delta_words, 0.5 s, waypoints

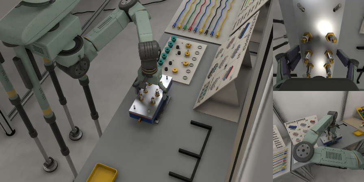R -21 1100 938, 0 100 0, 91 0 -41, 107. Base. Camera 2029, -6 75 66, 100 8 0

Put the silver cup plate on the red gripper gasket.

R right 1 away 1 tipaway 0 open 7 B500500500
